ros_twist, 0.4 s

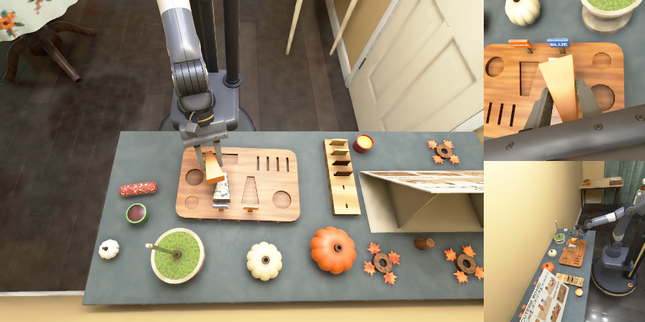R 457 102 128, 57 15 -81, 27 -96 1, 35. Base. Camera 724 166 734, -41 3 -91, 1 100 2

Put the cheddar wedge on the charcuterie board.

twist: {linear: {x: 0.056, y: 0.178, z: -0.017}, angular: {x: 0.01, y: 0.01, z: -0.44}}
gripper: {position: 0.029}
cmd_vel: {linear: {x: 0.000, y: 0.000}, angular: {z: 0.000}}
